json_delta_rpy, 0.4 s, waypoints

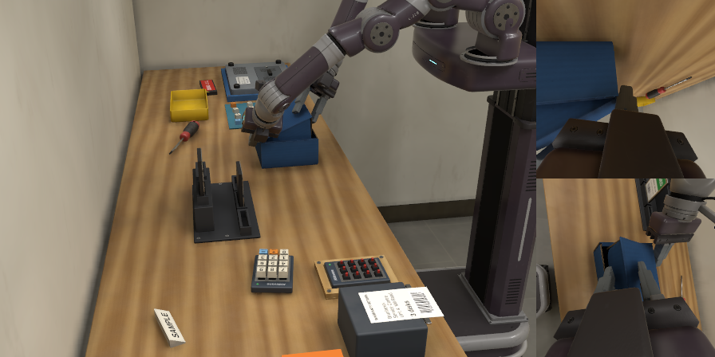R 479 44 939, 47 55 -69, 81 3 58, 44. L 622 70 884, 21 -65 -73, 97 3 25, 0. Base. Camera 714 1567 1496, -8 -90 -44, -100 10 -2

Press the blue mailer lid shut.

{"right": {"position": {"x": -3.5, "y": 0.8, "z": -4.1}, "rotation": {"roll": -0.9, "pitch": 19.4, "yaw": 0.0}, "grip": 0.61}, "left": {"position": {"x": -1.6, "y": 29.3, "z": 30.6}, "rotation": {"roll": -2.1, "pitch": 2.1, "yaw": 3.0}}, "base": {"forward": -0.1, "left": 0.1, "turn_left": 0.0}}
